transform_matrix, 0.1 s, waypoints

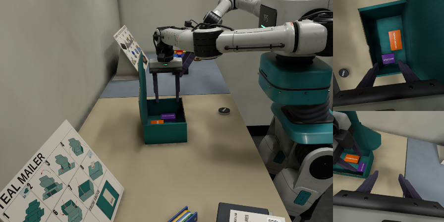R 448 -250 964, 56 4 -82, 9 -100 1, 76. L 498 -85 898, 0 0 -100, 100 5 0, 72. Base. Camera 424 1029 1358, 7 -91 -42, -100 -5 -5
right matrix: 0.820 0.090 0.565 0.448 0.081 -0.996 0.041 -0.250 0.566 0.012 -0.824 0.964; gripper: 0.076
left matrix: -0.046 0.999 0.004 0.498 0.999 0.046 -0.001 -0.085 -0.002 0.004 -1.000 0.898; gripper: 0.072
base: 0.000 0.000 0.000

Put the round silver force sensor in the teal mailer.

right matrix: 0.983 0.111 0.149 0.348 0.112 -0.994 0.005 -0.191 0.149 0.012 -0.989 0.920; gripper: 0.075
left matrix: 0.590 0.807 0.000 0.478 0.807 -0.590 -0.002 -0.038 -0.001 0.002 -1.000 0.967
base: 0.000 0.000 -0.001
